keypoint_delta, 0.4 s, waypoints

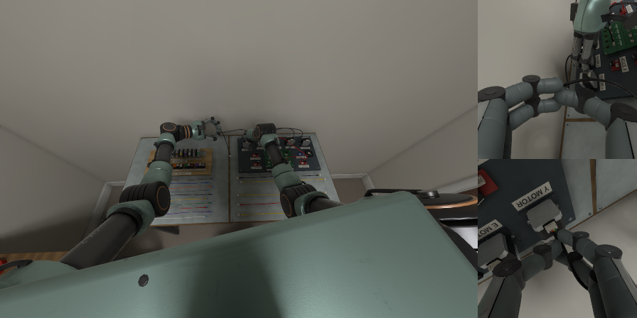R 55 716 557, -25 84 49, -89 -40 23, 0, tips 0 -2 144, 12 8 149, -12 2 146. L -92 595 527, 83 35 44, 16 60 -78, 0, tips 0 6 129, 12 -3 130, -12 -3 130. Base. Camera 812, 0 86 51, 100 0 0

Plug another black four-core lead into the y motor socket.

R499497500502501501502501501t500508497i500484494m500493497 L501500500500502496499496503t500486489i500512492m500512492 B500500500
